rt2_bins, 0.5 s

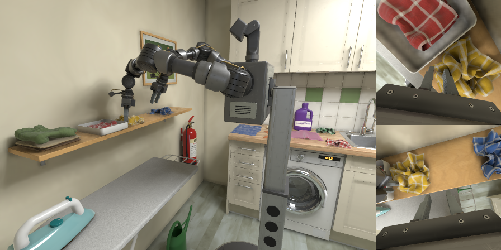R 609 73 1316, 44 1 -90, 2 -100 0, 37. L 678 253 1231, 11 9 -99, 62 -78 0, 23. Base. Camera -136 1072 1451, 44 -87 -23, -89 -45 -1

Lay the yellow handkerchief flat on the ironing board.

0 128 128 128 128 128 128 170 132 127 109 128 129 128 181 128 128 128
